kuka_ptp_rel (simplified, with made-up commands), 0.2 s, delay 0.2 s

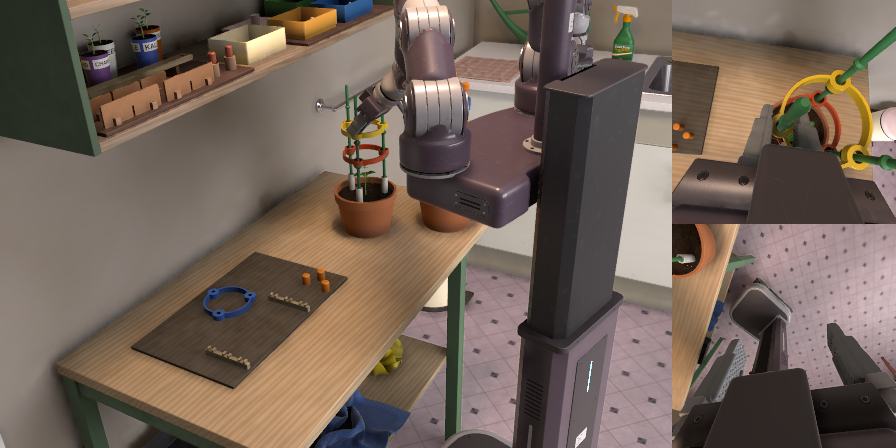R joints 72 -7 25 132 0 29 -36, 131 -406 401, 0 0 -100, -58 -82 0, 94. L joints -43 47 15 86 95 -34 -51, 536 -81 322, 66 15 -73, 20 -98 -1, 26. Torso joints 925. Base. Camera -712 1148 977, 65 -59 -47, -69 -72 -6

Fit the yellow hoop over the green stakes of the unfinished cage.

R: PTP_REL {A1 -0.04, A2 0.11, A3 0.00, A4 -0.11, A5 -0.01, A6 0.02, A7 0.05}
L: PTP_REL {A1 -0.03, A2 0.27, A3 0.00, A4 -0.23, A5 -0.01, A6 -0.02, A7 0.04}
L: GRIP(0.1)
